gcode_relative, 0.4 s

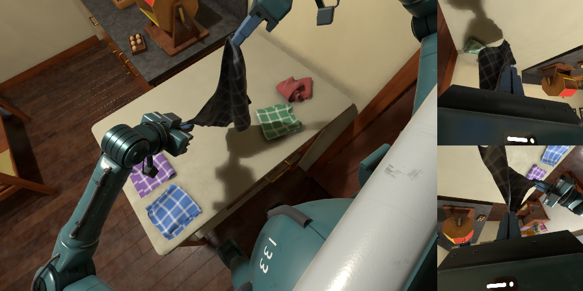R 457 -138 1225, 39 44 -81, -66 75 9, 2. L 457 31 1045, 32 -61 -73, 93 35 12, 2. Base. Camera 153 85 1505, 41 -17 -90, -56 -83 -9

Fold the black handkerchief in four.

T1 G91 G1 X-11.0 Y-9.4 Z-9.0 A0.2 B-2.4 C9.5 S0.1
T2 G91 G1 X-10.7 Y16.1 Z17.7 A5.5 B1.0 C-2.7 S0.0
